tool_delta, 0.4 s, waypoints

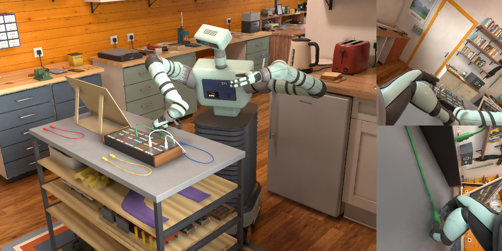R -170 745 1896, -6 83 55, -100 -2 -8, 3, tips 15 27 91, 15 49 92, 5 37 62. L 189 447 1738, -91 17 38, 36 -13 92, 81, tips 13 10 103, 18 -89 104, 3 -89 105. Base. Camera 748, -1 35 94, 100 4 0

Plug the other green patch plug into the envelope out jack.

R490500481500501500497t502513492i503486491m500500496 L500500500500500500500
